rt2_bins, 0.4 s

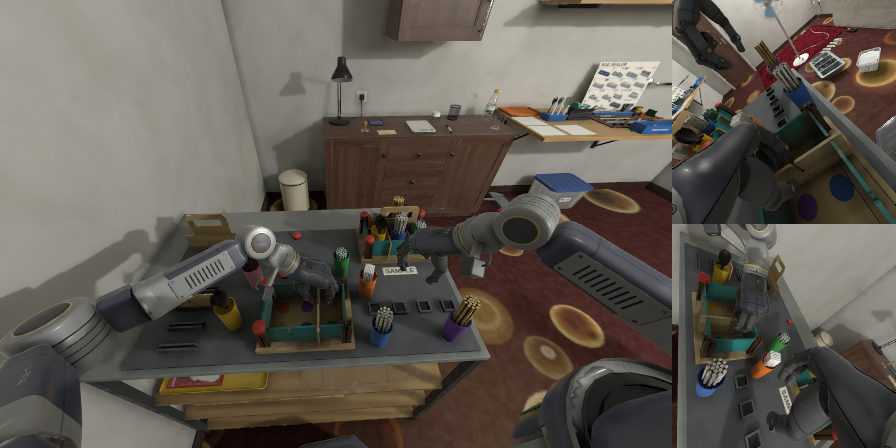R 409 -246 210, 0 1 -100, 78 63 0, 44, tips 15 17 124, 23 76 125, 7 76 125, -10 40 66, -22 39 59. L 451 -24 86, -2 -4 -100, 11 99 -4, 22, tips 15 -29 124, 24 -66 126, 6 -65 125, -10 -41 63, -21 -40 58. Base. Camera 116 -15 647, 73 -12 -67, -16 -99 0

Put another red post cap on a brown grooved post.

0 144 156 116 127 129 121 138 128 128 128 128 128 128 128 128 128 128 128 128 128 128 128 128 137 158 128 128 134 197 128 128 128 128 128 128 128 128 128 128 128 130 128 128 129 128 128 128
